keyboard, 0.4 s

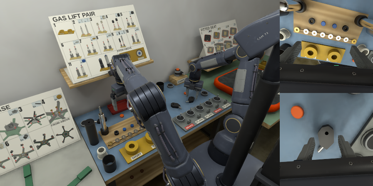R 319 709 979, 0 100 0, 88 0 -48, 52. L -95 544 711, 0 100 0, 77 0 64, 110. Base. Camera 1507, -2 56 83, 100 4 0

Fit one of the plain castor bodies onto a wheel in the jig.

R> f17
